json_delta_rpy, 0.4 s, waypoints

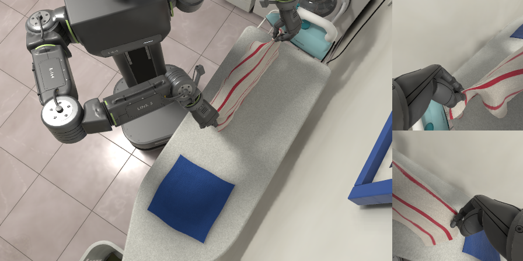R 405 162 1042, -15 4 -99, 85 52 -11, 0, tips 10 44 97, 16 29 100, 3 54 104, -9 35 100, -24 40 91. L 246 450 1090, -3 -26 -97, -87 -46 15, 0, tips 13 -27 104, 18 -37 104, 3 -38 105, -10 -40 99, -23 -40 92. Camera 693 37 2003, -25 8 -96, 31 95 -1

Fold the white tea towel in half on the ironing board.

{"right": {"position": {"x": 1.7, "y": -0.2, "z": -6.7}, "rotation": {"roll": -0.1, "pitch": -0.1, "yaw": -0.1}, "thumb": {"thumb_x": 7.9, "thumb_y": 19.2, "thumb_z": -13.9}, "index": {"index_x": -2.0, "index_y": -13.3, "index_z": -9.3}, "middle": {"middle_x": 0.6, "middle_y": -8.3, "middle_z": -3.5}, "ring": {"ring_x": -0.2, "ring_y": 0.6, "ring_z": 0.0}}, "left": {"position": {"x": 0.4, "y": 2.4, "z": -8.8}, "rotation": {"roll": 0.2, "pitch": 0.1, "yaw": 0.1}, "thumb": {"thumb_x": 6.6, "thumb_y": -42.4, "thumb_z": -27.2}, "index": {"index_x": -3.6, "index_y": 22.2, "index_z": -14.4}, "middle": {"middle_x": 2.4, "middle_y": 13.1, "middle_z": -8.6}, "ring": {"ring_x": 0.3, "ring_y": -0.6, "ring_z": 0.0}, "little": {"little_x": 0.6, "little_y": 0.5, "little_z": -0.4}}}
